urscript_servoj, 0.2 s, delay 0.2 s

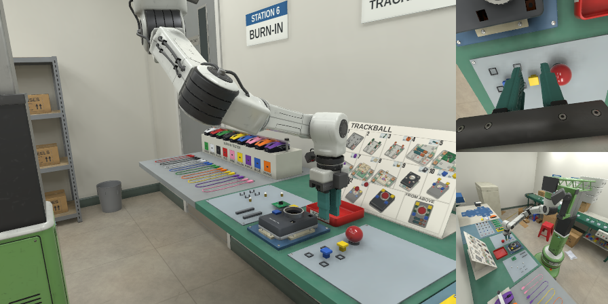R joints 102 66 -116 109 58 -76 106, 625 -335 86, 0 -1 -100, 100 1 0, 27. Torso joints 578. Base. Camera 15 -918 440, 47 86 -22, 87 -49 -5
servoj([1.7716, 1.1580, -2.0244, 1.9012, 1.0099, -1.3180, 1.8569])
rq_move(183)
set_torso([0.578])
set_base([0.000, 0.000, 0.0000])

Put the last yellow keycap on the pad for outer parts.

servoj([1.7378, 1.1023, -2.0799, 2.1158, 0.9034, -1.4346, 2.1073])
set_base([0.000, 0.000, -0.0004])
